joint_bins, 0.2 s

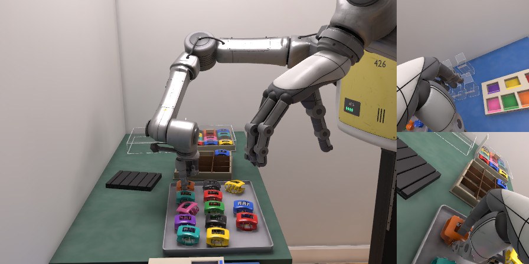R joints 85 49 -110 88 -90 90 -10, 540 -294 40, 0 0 -100, -44 -90 0, 0, tips 17 38 134, 18 62 135, 7 47 73, -11 44 65. L joints 51 74 -21 132 71 -96 60, 567 319 365, 0 0 -100, -100 0 0, 104, tips 9 10 133, 25 -112 135, 7 -113 135, -11 -113 131. Torso joints 682. Base. Camera 887 803 566, -32 -90 -29, -94 35 -2

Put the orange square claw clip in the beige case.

130 129 128 130 129 129 128 0 128 128 128 128 128 128 128 128 126 128 128 127 128 128 128 128 128 128 128 255 128 128 128 128 128 128 128 128 128 128 128 128 128 128 128 128
